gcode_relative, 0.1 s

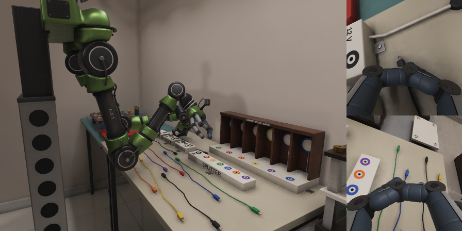R 446 -390 174, -10 -81 -57, -90 -17 40, 0, tips 0 -11 146, 12 -22 97, -12 25 147. L 649 185 5, -2 73 -68, 88 -31 -36, 0, tips 0 9 145, 12 21 98, -12 -11 143. Base. Camera -94 -1077 419, 48 86 -19, 87 -49 0

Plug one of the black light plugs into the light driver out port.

G4 P0
